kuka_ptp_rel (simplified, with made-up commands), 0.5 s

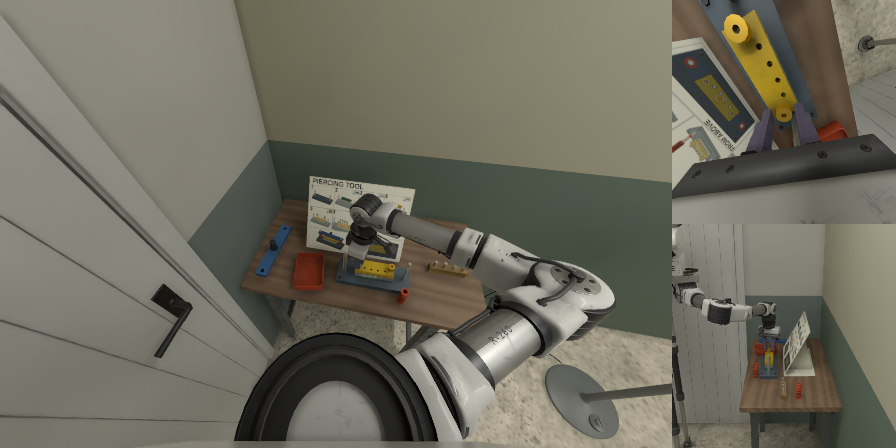R joints 71 88 -103 122 -98 81 165, 637 -74 92, 0 0 -100, -92 40 0, 29. Torso joints 607. Base. Head 0 49. Camera 248 0 709, 66 0 -75, 0 -100 0

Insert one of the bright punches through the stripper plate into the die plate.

PTP_REL {A1 5.03, A2 3.15, A3 4.20, A4 -4.42, A5 5.49, A6 1.59, A7 -11.70}
